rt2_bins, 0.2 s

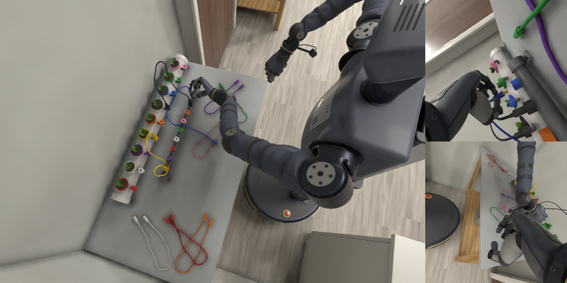R 308 -280 140, 0 0 -100, 34 94 0, 12, tips 18 28 107, 18 66 108, 6 44 74, -10 41 66, -21 39 60. L 672 -75 110, 87 46 -17, -46 89 0, 3, tips 18 -33 107, 18 -56 109, 6 -45 63, -11 -43 56, -22 -42 51. Base. Camera 251 413 1106, 19 -28 -94, -90 -42 -5

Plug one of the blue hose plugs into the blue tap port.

0 128 128 128 128 128 128 225 128 128 128 128 128 128 128 128 128 128 128 128 128 128 128 128 128 128 128 128 128 254 128 128 128 128 128 128 128 128 128 128 128 128 128 128 128 128 128 128
